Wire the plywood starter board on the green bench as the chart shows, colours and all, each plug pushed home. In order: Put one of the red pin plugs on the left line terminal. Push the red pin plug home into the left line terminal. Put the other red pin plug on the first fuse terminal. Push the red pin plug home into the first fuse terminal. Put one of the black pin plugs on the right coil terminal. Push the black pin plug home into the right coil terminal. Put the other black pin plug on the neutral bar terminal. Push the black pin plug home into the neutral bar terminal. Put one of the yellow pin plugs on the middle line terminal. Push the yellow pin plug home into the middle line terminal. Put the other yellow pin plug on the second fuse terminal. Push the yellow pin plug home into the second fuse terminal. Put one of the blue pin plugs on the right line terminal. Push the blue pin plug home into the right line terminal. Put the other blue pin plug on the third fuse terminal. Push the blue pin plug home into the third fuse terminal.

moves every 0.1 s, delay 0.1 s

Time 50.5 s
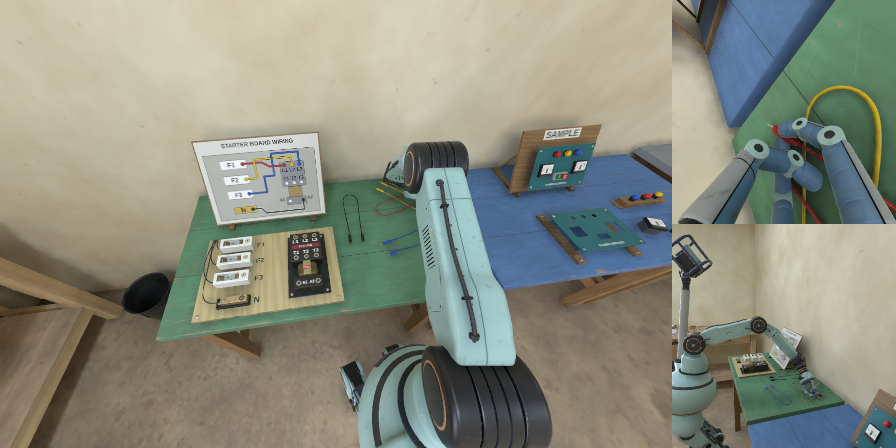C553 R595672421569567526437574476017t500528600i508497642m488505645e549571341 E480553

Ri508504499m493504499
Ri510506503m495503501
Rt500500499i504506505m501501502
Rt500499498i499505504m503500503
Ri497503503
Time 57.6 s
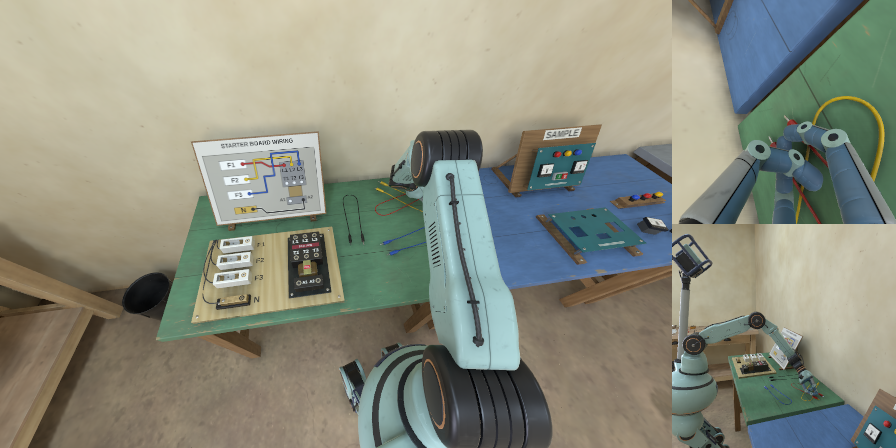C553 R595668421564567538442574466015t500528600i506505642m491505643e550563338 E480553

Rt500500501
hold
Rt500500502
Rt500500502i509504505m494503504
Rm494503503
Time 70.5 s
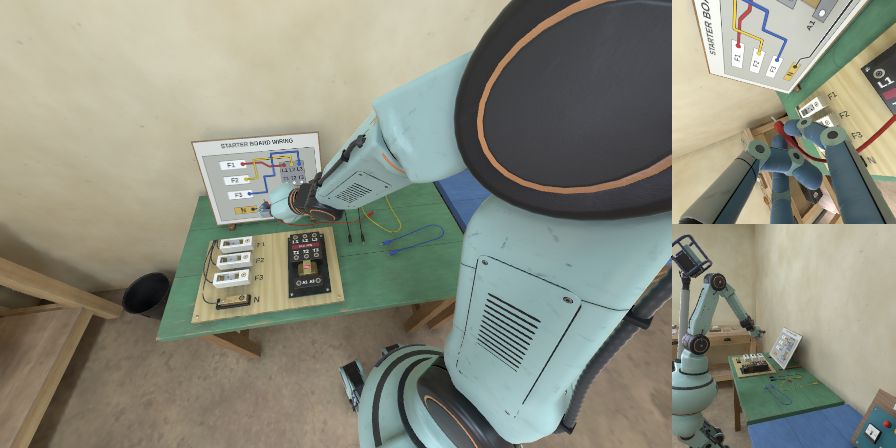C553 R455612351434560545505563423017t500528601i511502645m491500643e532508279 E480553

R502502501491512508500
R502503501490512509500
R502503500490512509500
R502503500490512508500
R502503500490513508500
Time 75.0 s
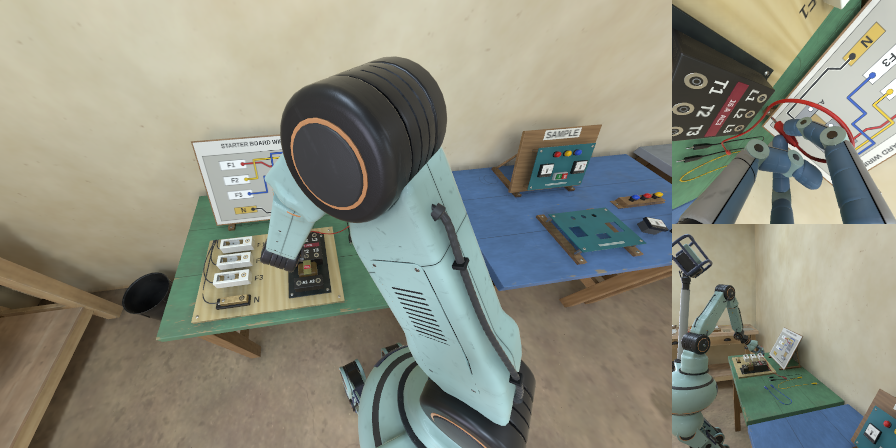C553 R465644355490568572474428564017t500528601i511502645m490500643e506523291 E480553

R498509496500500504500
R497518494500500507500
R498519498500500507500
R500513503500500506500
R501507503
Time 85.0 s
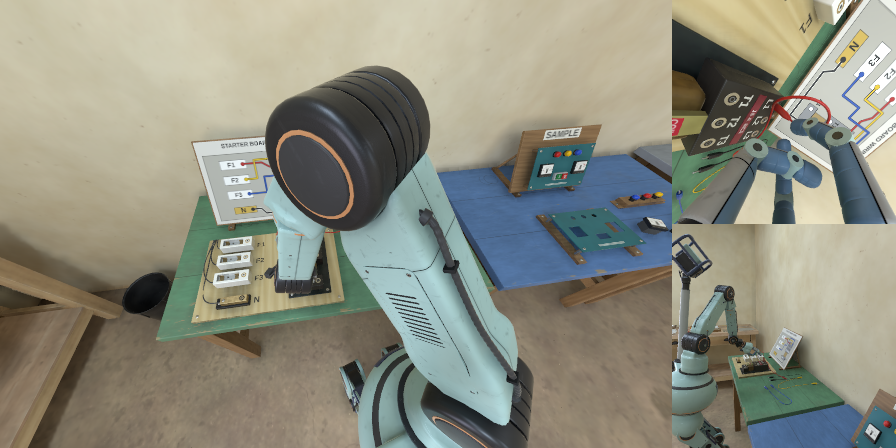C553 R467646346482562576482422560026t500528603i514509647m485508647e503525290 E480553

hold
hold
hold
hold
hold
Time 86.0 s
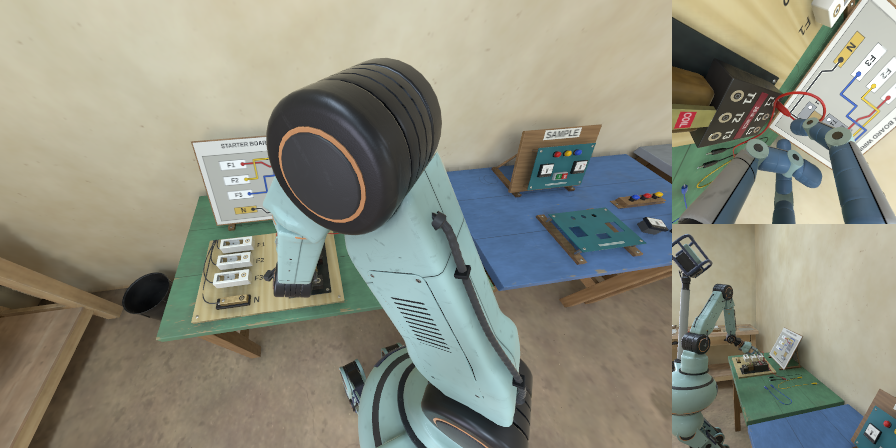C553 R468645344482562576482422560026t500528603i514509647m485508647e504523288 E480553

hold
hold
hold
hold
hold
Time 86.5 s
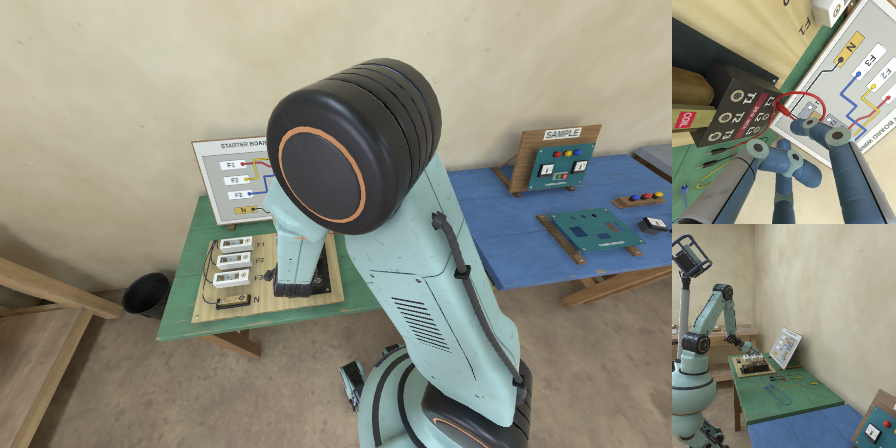C553 R468645344482562576482422560026t500528603i514509647m485508647e504523288 E480553

hold
hold
hold
hold
hold
hold
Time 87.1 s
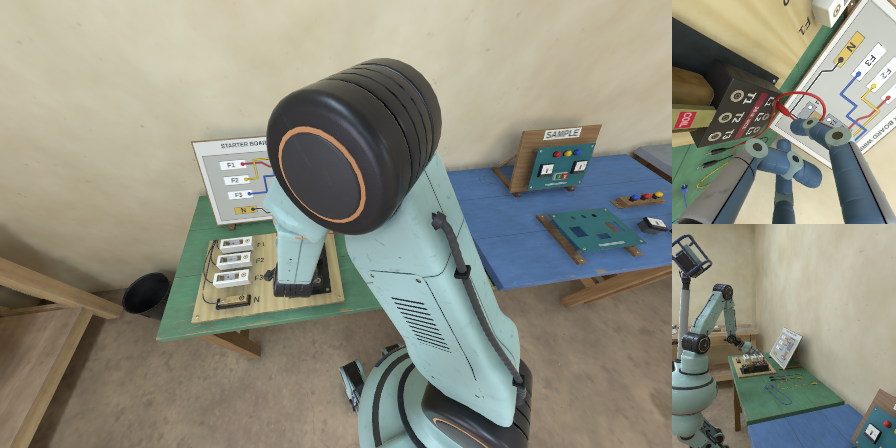C553 R468645344482562576482422560026t500528603i514509647m485508647e504523288 E480553

hold
hold
hold
hold
hold
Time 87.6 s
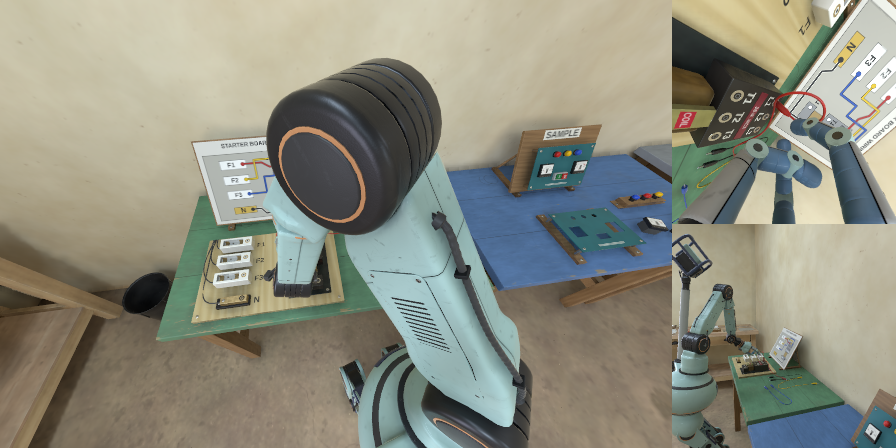C553 R468645344482562576482422560026t500528603i514509647m485508647e504523288 E480553

hold
hold
hold
hold
hold
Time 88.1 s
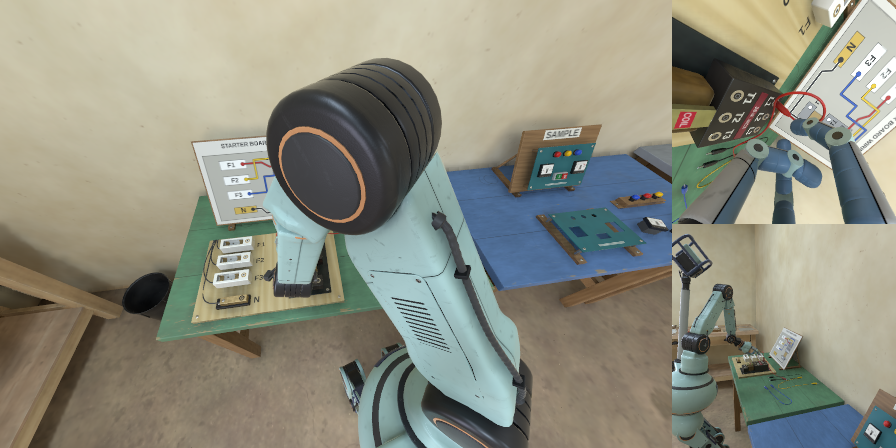C553 R468645344482562576482422560026t500528603i514509647m485508647e504523288 E480553

hold
hold
hold
hold
hold
hold
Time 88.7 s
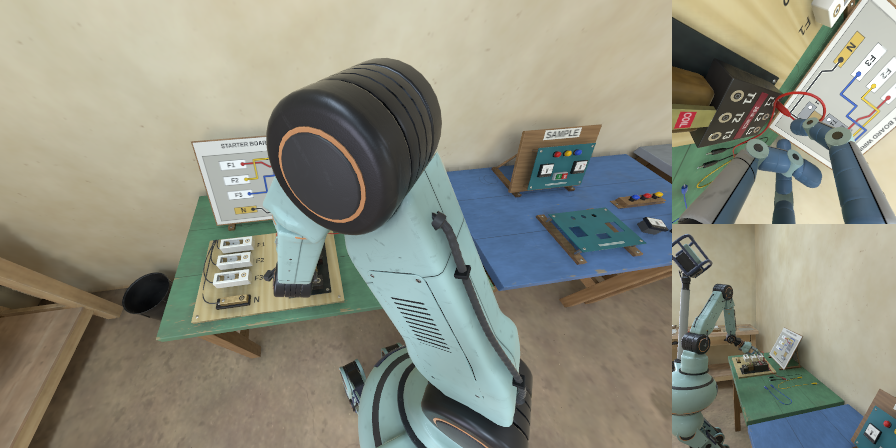C553 R468645344482562576482422560026t500528603i514509647m485508647e504523288 E480553

hold
hold
hold
hold
R501487500501499502500
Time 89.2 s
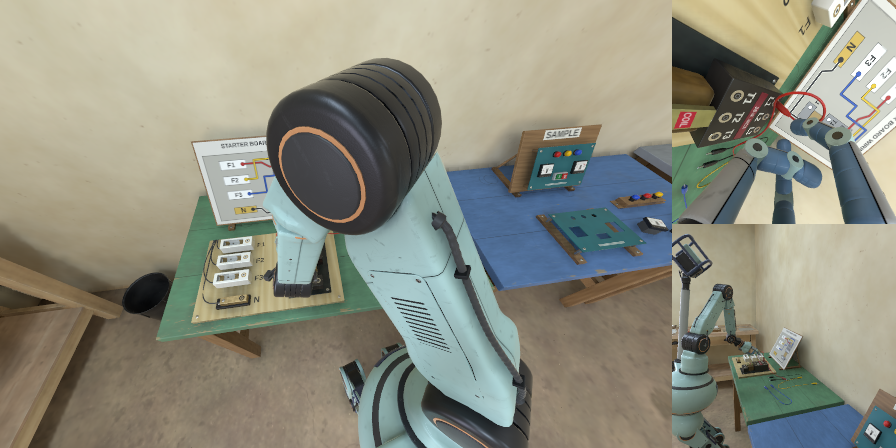C553 R468645344482562576482422560026t500528603i514509647m485508647e504523288 E480553

R501475500502498504500
R504479502499493502500
R507489505496487498500
R509495508494484496500
R512498509494483494500
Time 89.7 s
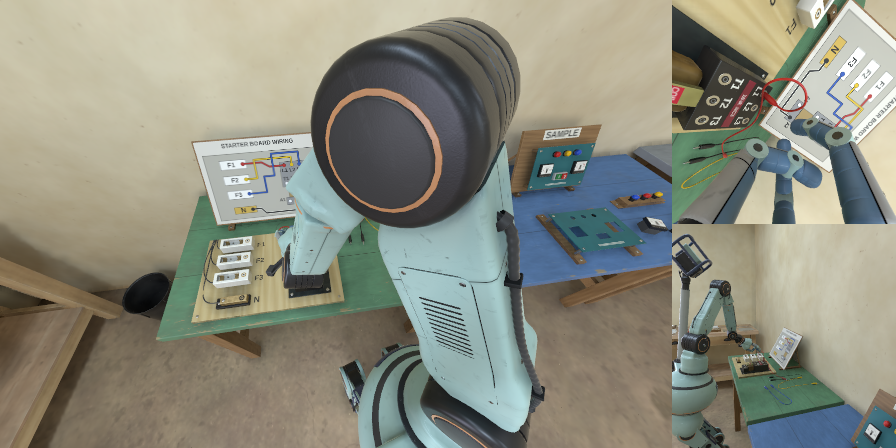C553 R469637345473563573477422559026t500528603i514509647m485508647e514516285 E480553

R515501510495484492500
R517503512495484491500
R517504513496485490500
R518505513496486489500
R518507513497487488500
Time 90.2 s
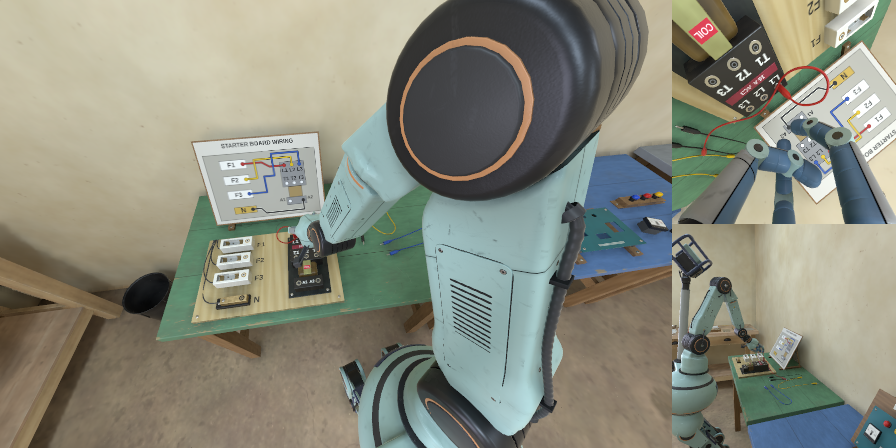C553 R478638351464575555446435553026t500528603i514509647m485508647e527513288 E480553

R518508514497487487500
R518508514498487487500
R518508513498488486500
R517509512498488486500
R517509513498488486500
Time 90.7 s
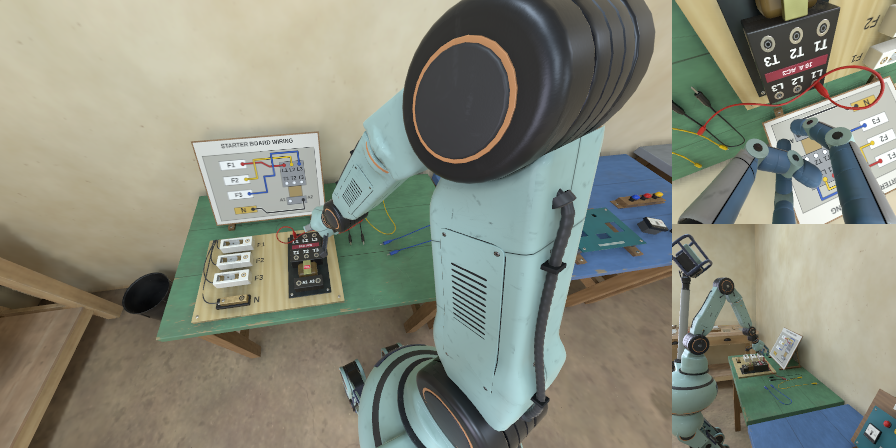C553 R487642357471585544423452541026t500528603i514509647m485508647e529514292 E480553

R516508513498488486500
R516508512499488486500
R516508512499489486500
R516509512499489485500
R514508512500489485500
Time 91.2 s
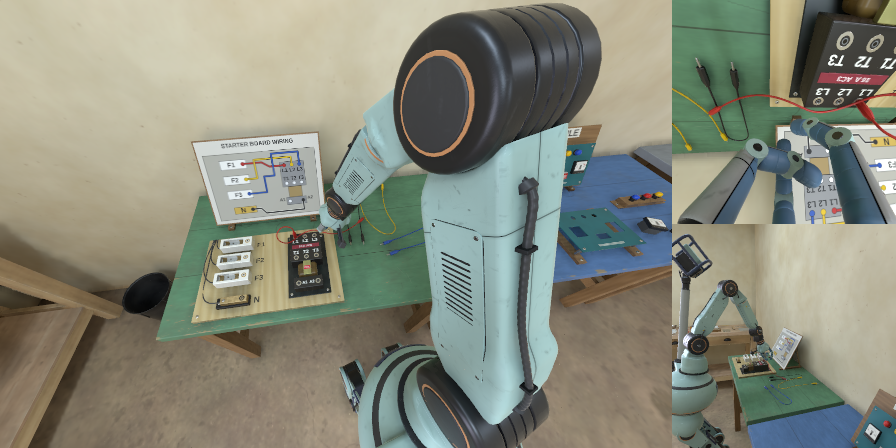C553 R496648363485592536406475522026t500528603i514509647m485508647e528518298 E480553

R513508511500489485500
R512508510500489485500
R512509509500489485500
R511508509500489486500
R511509508500489485500
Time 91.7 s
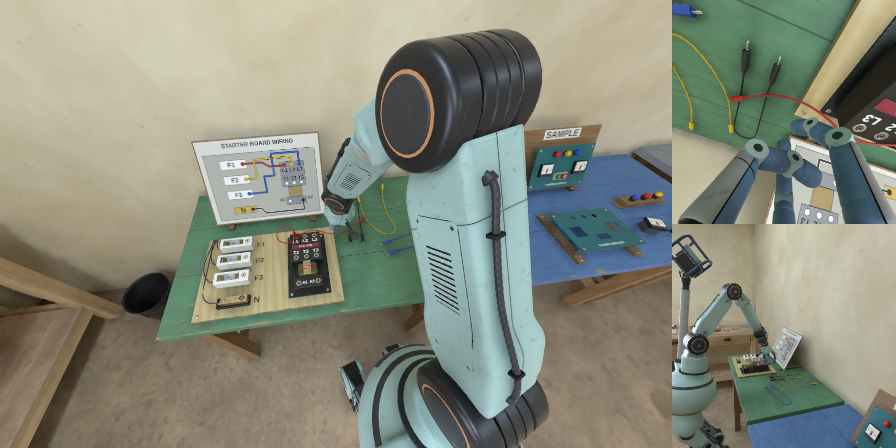C553 R504652369503594535400503501026t500528603i514509647m485508647e525522303 E480553

R511508508500490485500
R510509508500490485500
R509509507500489485500
R508508506501489485500
R508508506501489485500
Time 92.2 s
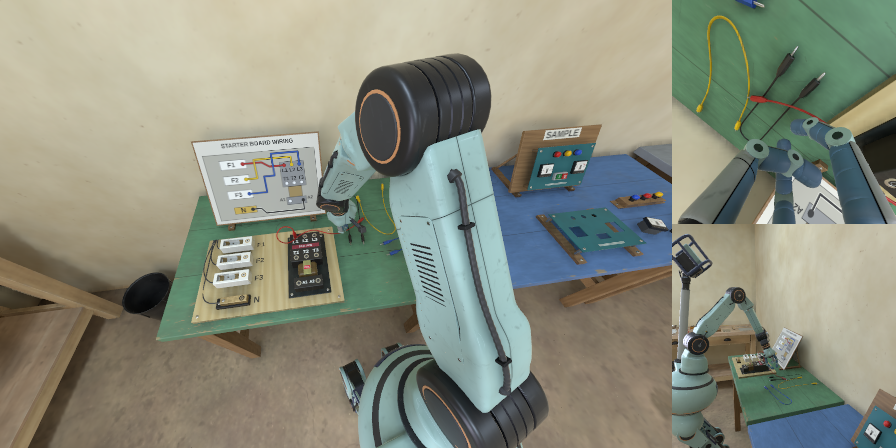C553 R510657374522590537407530480026t500528603i514509647m485508647e521528308 E480553

R508508506501489485500
R507508506501489486500
R507508505501489486500
R507508505501489485500
R506508504501489485500
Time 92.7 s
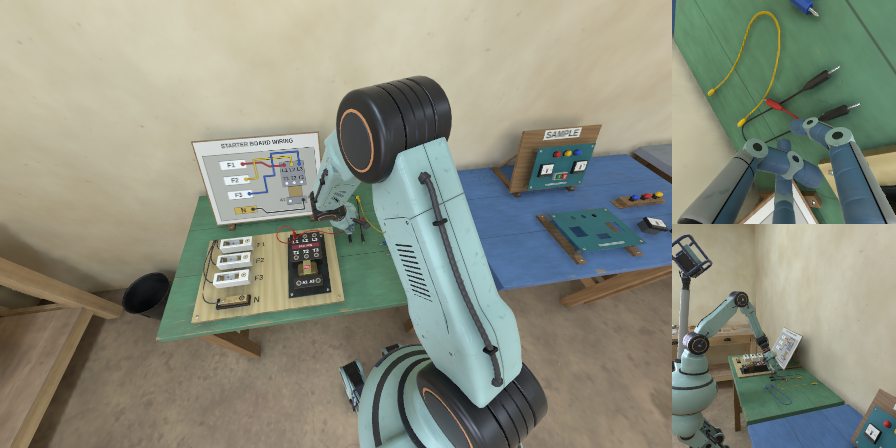C553 R515661377537582544425554462026t500528603i514509647m485508647e515535313 E480553

R504507504501488486500
R504507503501488486500
R505509503501489487500
R504509503501491490500
R502505502501495494500
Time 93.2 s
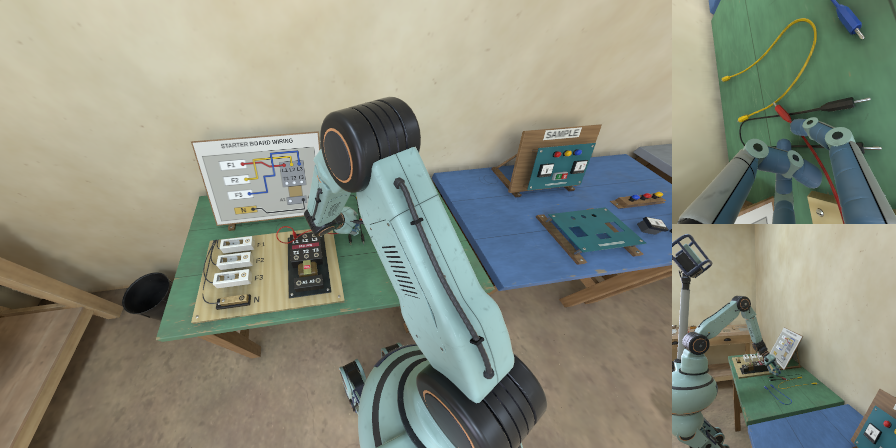C553 R518665380546570555451571450026t500528603i514509647m485508647e510542317 E480553

hold
R500500500
hold
R501501502
R508504511500502500500
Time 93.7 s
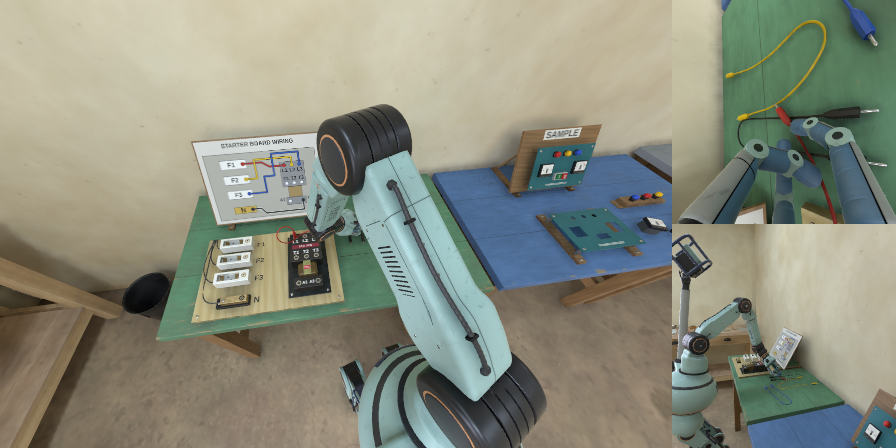C553 R519666381547567557458574448026t500528603i514509647m485508647e509544318 E480553

R515508520500504500500
R515511519500504500500
R510512512500504500500
R504508505
hold
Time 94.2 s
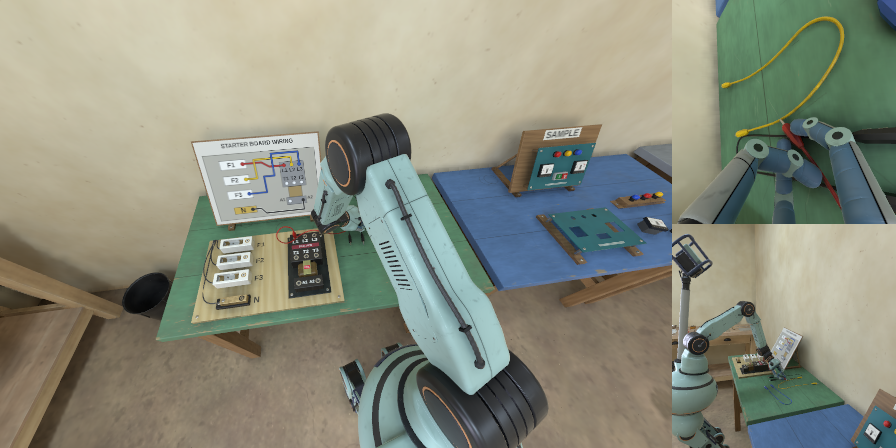C553 R525671388551567554454574451026t500528603i515509647m485508647e511550323 E480553

hold
hold
hold
R499501501
R499502501
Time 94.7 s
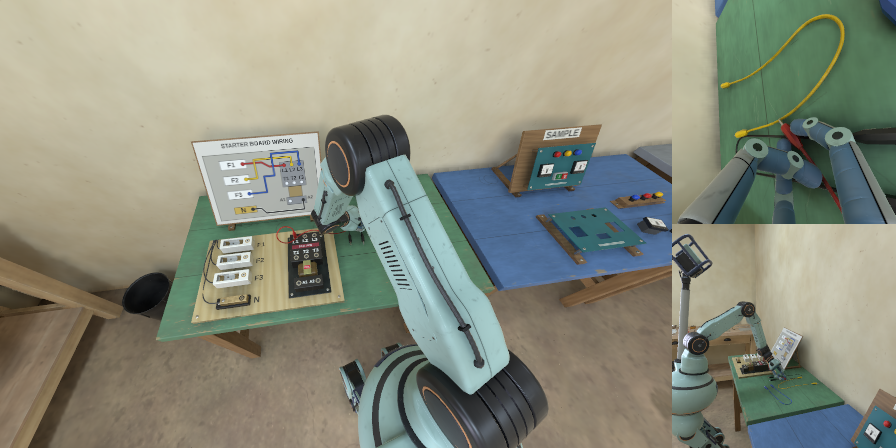C553 R525672388551567554454574451026t500528603i515509647m485508647e511550323 E480553

R499503500
hold
R500501500t500500499
Ri501501500m500501500
Ri501502500m500502500
Rt500500501i502503500m500503500
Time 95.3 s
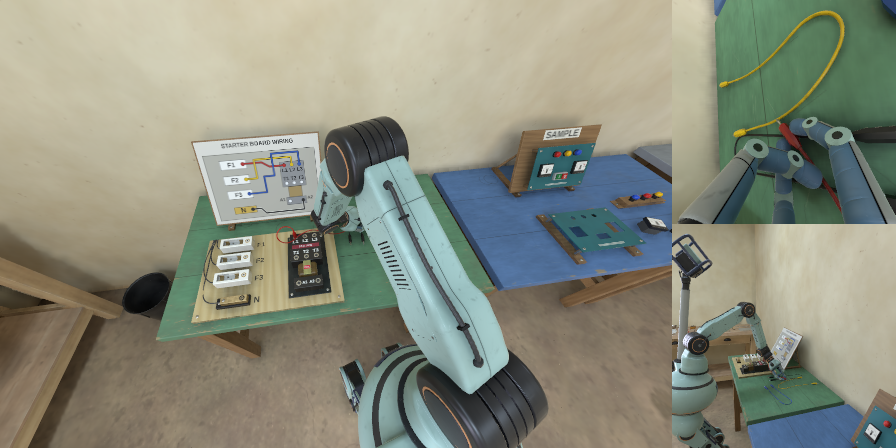C553 R524672388551567554454574451025t500528602i515508647m485508647e511551324 E480553

Ri496499500m504500500
R500501500i493497497m507497497
hold
Rt500500499m505498497
Ri496499498m504500498
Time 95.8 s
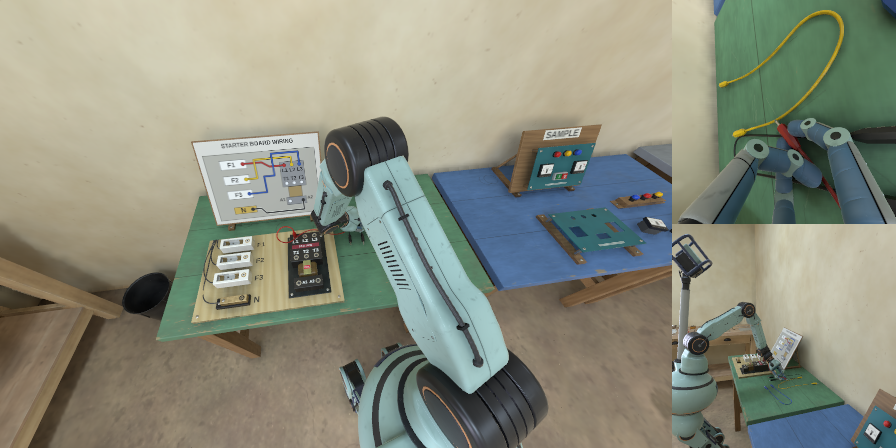C553 R524673388551567554454574451021t500528603i512506645m488506646e511551324 E480553

Ri496500498
hold
Rt500499499
hold
hold
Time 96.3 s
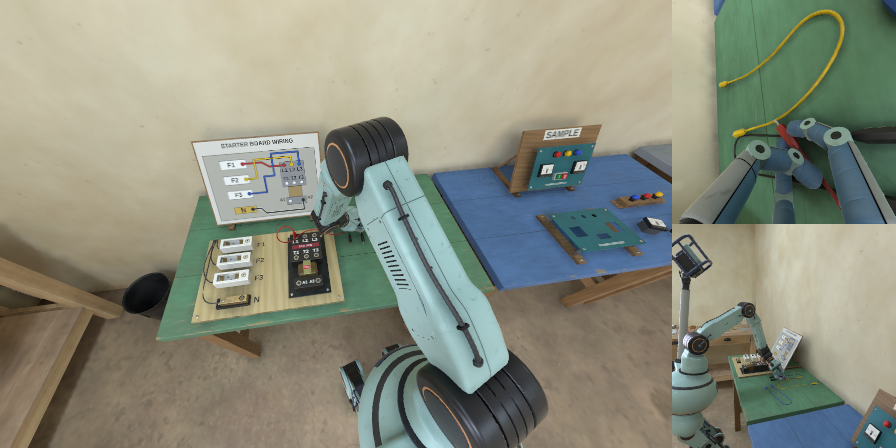C553 R524673388551567554454574451020t500527601i512506645m488507645e511551324 E480553

hold
R500498500t500501499
R500496500t500501500
R500493500t500501501
R500490500
R500488500
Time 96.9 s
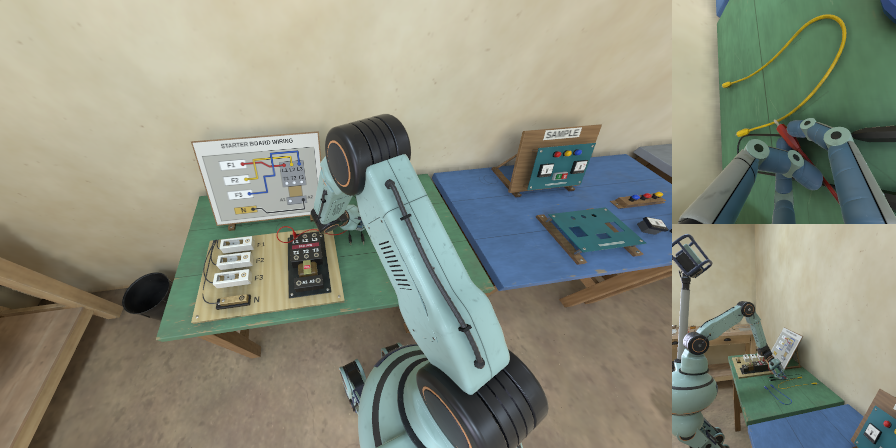C553 R524670388551567554454574451021t500528602i512506645m488507645e512549322 E480553

R500487500t500500501
R500492500
hold
R500500500
hold
Rt500500498i490495498m510495497
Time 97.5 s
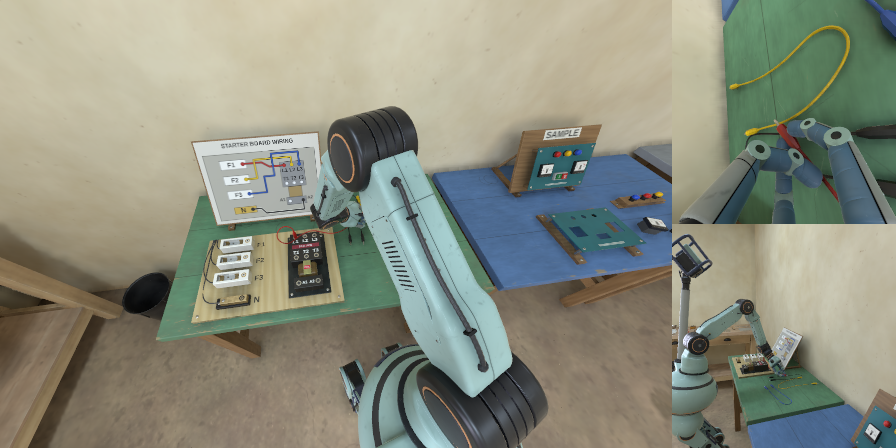C553 R524666388551567554454574451021t500528603i512506645m488507645e513546321 E480553

Rt500500499i485492490m515492490
hold
Rt500500501i485496490
Ri486500493m514499493
Ri487501494m514500494
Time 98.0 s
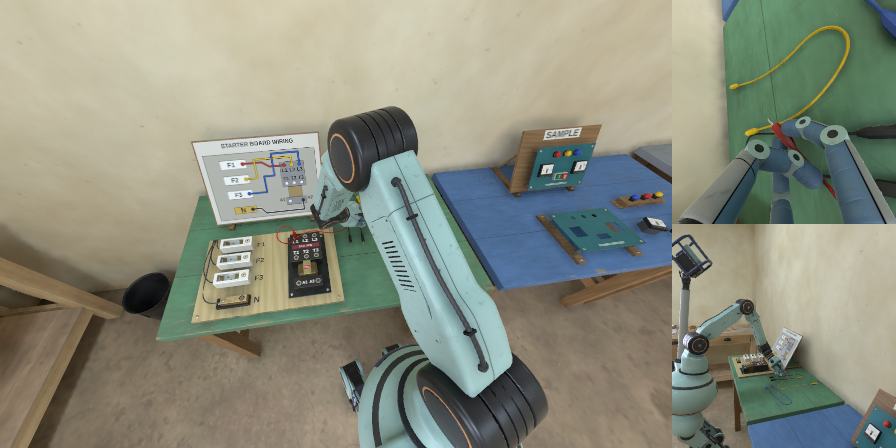C553 R524666388551567554454574451018t500528602i511500642m489501643e513546321 E480553

Rt500500499
hold
hold
hold
R499485500501501501500
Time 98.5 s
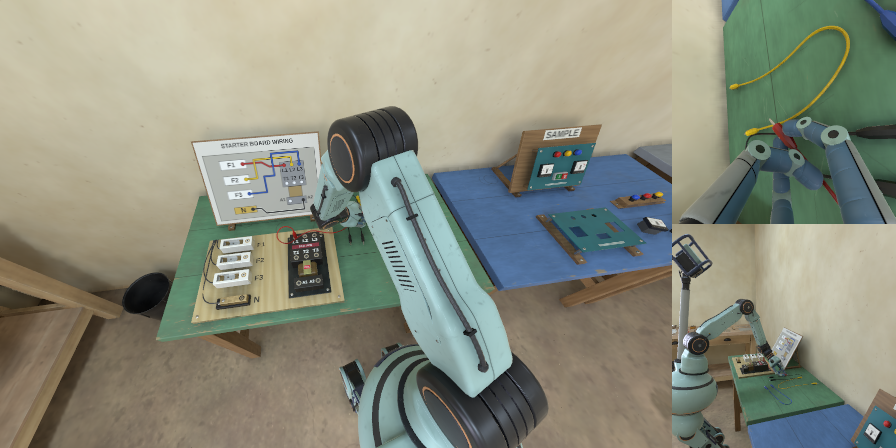C553 R524666388551567554454574451018t500528601i511501643m489502644e513546321 E480553

R498470500501502502500
R497459498503506505500
R495455498505510508500
R491455498506512510500
R489457497507513511500
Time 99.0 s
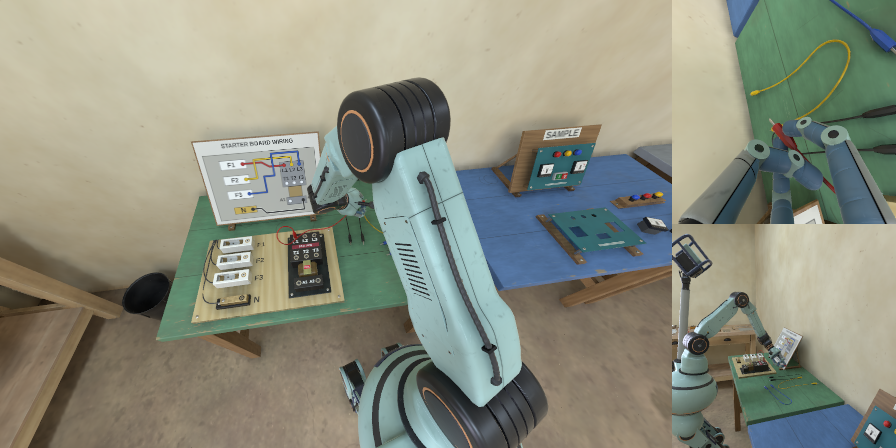C553 R522645388550569553440571463018t500528601i511501643m489502644e517532311 E480553

R487458496507513511500
R485460495507513511500
R483463495507512511500
R481466495507512511500
R479467494507513512500
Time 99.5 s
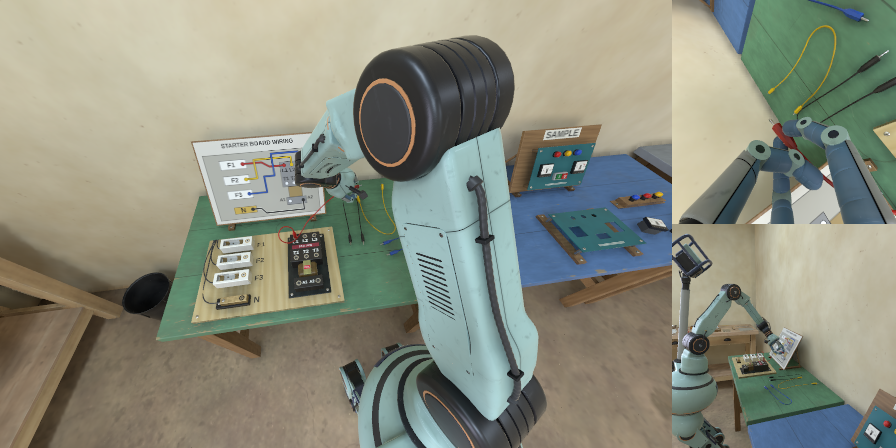C553 R514626385547572551422561486018t500528601i511501643m489502644e520523301 E480553

R478469493507513511500
R476471492507513511500
R475473492506513511500
R473475492506512511500
R473477492507512511500
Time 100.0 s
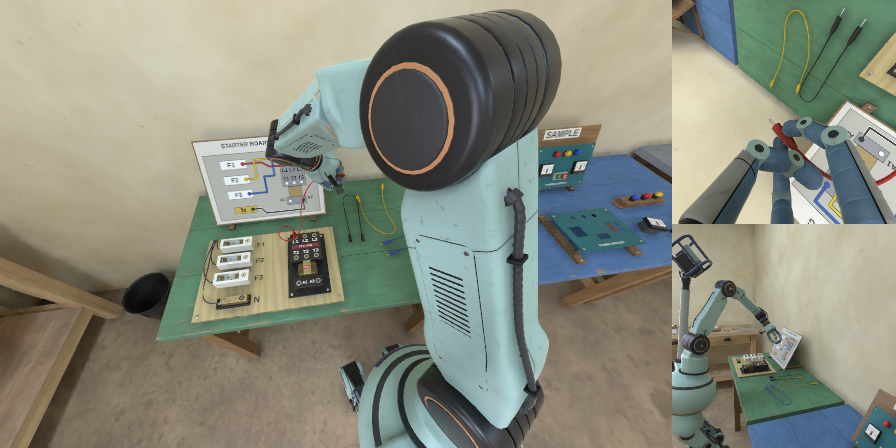C553 R501610381544575549411543514018t500528601i511501643m489502644e521517293 E480553

R472479491507513511500
R471482491507512511500
R470485491507512511500
R469487490507513511500
R469489490507512512500
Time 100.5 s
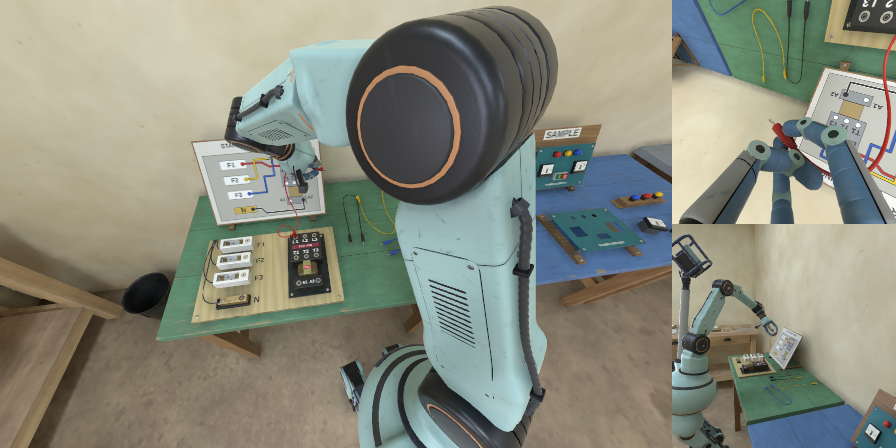C553 R485599376539577550410520540018t500528601i511501643m489502644e518516289 E480553

R469490491507512512500
R469493490507512511500
R469496490506512511500
R469498490506513511500
R469499490507513511500
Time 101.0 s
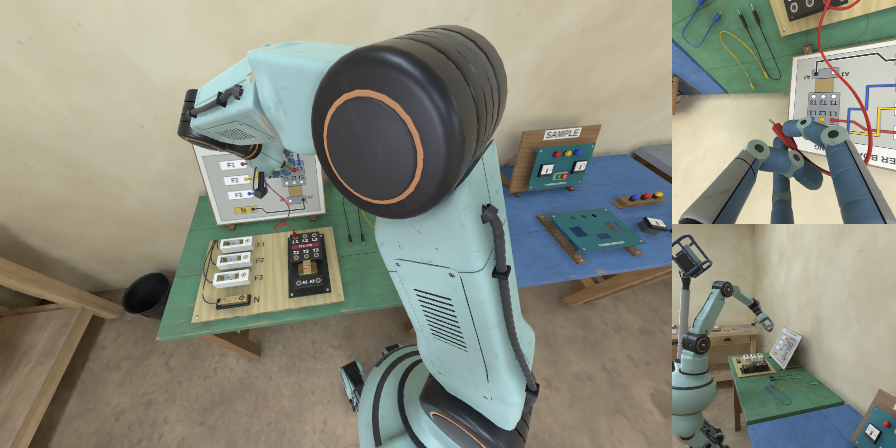C553 R467595370535579551421495561018t500528601i511501643m489502644e512518288 E480553

R470502490507512511500
R470505491507512512500
R470508491507512512500
R471509491507512511500
R472512491507512511500
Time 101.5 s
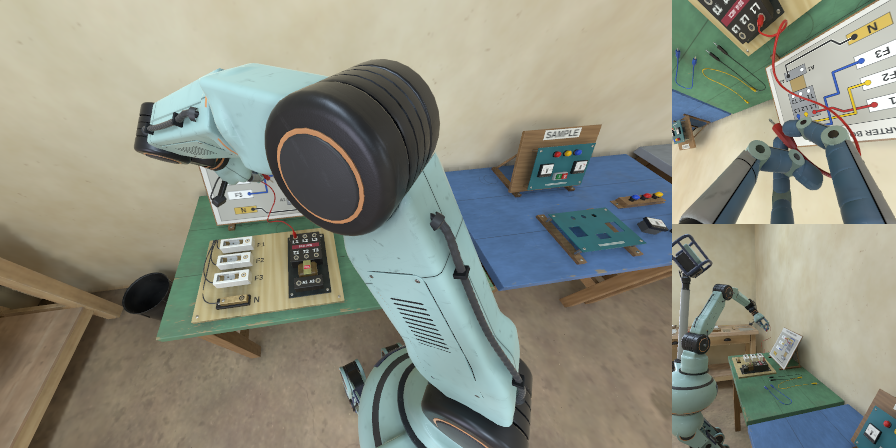C553 R451598365531578554442471576018t500528601i511501643m489502644e504523288 E480553

R473515491507512511500
R475517492507512511500
R476519492507512511500
R477522492507512511500
R478524493507512512500
